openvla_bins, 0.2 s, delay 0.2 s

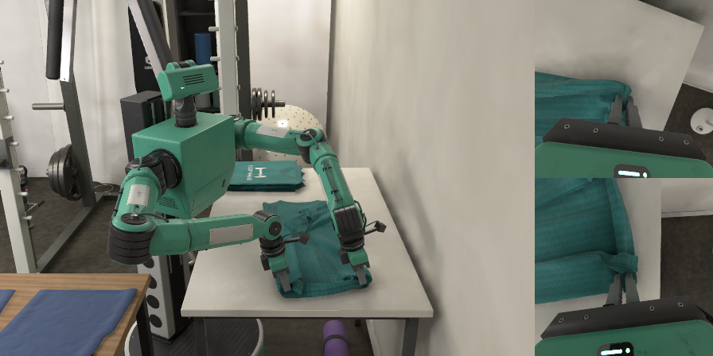R 55 309 1382, 28 87 40, 11 39 -91, 7. L 276 295 1405, 28 86 42, 11 41 -91, 8. Base. Camera 1657, -2 -92 -39

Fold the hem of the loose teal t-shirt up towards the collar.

127 114 128 128 128 128 12 127 113 127 126 127 128 13 128 128 128
